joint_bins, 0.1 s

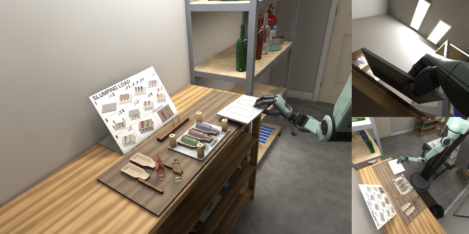R joints 70 14 53 120 -88 -123, 473 -385 58, 98 3 -18, 18 9 98, 4, tips 20 39 149, 28 63 149, 7 61 147, -14 54 72. Torso joints 672. Base. Camera 219 786 697, 47 -73 -50, -86 -49 -10

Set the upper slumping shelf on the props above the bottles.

128 128 128 128 128 128 0 128 128 128 128 128 128 128 128 128 128 128 128 128 128 128 128
